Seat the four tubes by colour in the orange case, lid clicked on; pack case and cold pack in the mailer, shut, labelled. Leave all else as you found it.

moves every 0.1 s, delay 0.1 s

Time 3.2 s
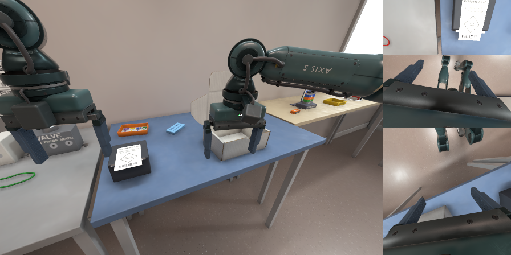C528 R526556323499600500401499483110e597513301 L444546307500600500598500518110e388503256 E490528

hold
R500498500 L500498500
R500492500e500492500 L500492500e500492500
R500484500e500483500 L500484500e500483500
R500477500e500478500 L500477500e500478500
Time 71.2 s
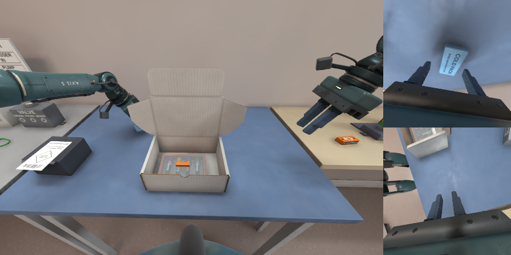C537 R579558327463593504512500599023e631525259 L448590380533591526438500578077e403522297 E500537

hold
hold
L496506503
L492513506500501500500
R500500501 L493518505
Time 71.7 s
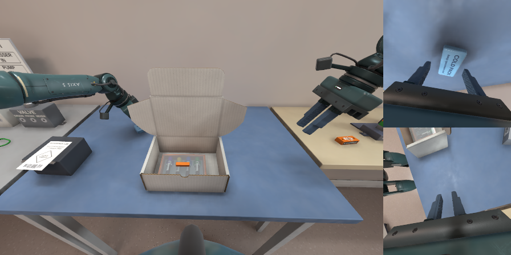C537 R579558327463593505512500599023e631525259 L447592381533591526438500578077e403523297 E500537

L497517503500501500500
L500511501
hold
hold
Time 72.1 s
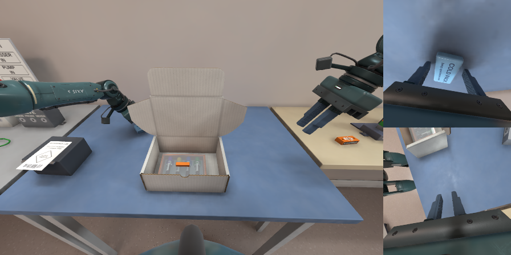C537 R579558328463593505512500599023e631525259 L446598382533591526439500579077e404527299 E500537

hold
L500491499
L500483499
L500478500
L500481500
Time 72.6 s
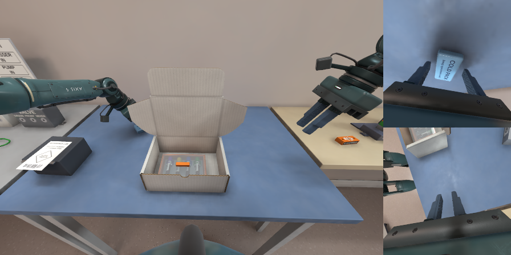C537 R579558328463593505512500599023e631525259 L446594382533591526439500579077e403525298 E500537

L500488500
hold
hold
hold
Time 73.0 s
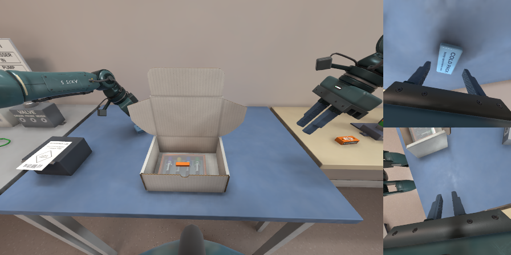C537 R579558328463593505512500599023e631525259 L446589382533591526439500579077e403523297 E500537

L504503503
L508506506
L510511508
L509515507
L505516504
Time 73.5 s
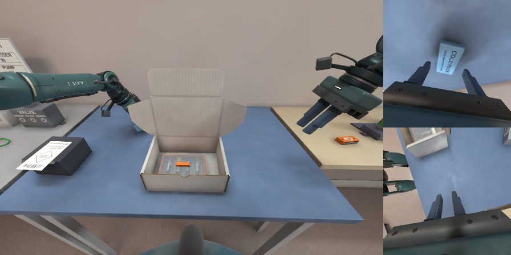C537 R579558328463593505512500599023e631525259 L449591384533591526439500579077e406525300 E500537

L502512502e505503504
L500507501
L500502500
hold
